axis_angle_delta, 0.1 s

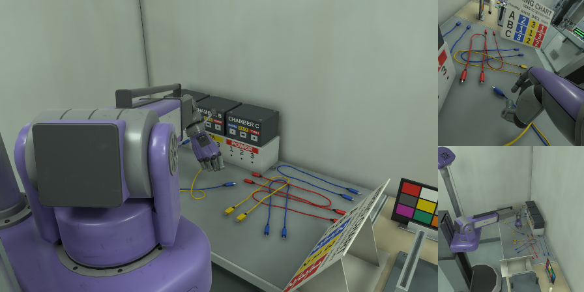R 579 336 820, 25 -3 -97, -33 -94 -5, 4, tips 18 31 104, 18 64 104, 7 36 87, -8 31 78, -18 33 70. Base. Camera -120 -383 1423, 62 63 -46, 70 -71 -2

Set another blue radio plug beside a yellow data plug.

position: -0.9 -1.8 -1.5; rotation: 0.04 0.54 -0.84 6.6; thumb: 0.0 0.0 -0.1; index: 0.0 0.0 0.0; middle: 0.0 0.0 0.0; ring: 0.0 0.0 0.0; little: 0.0 0.0 0.0
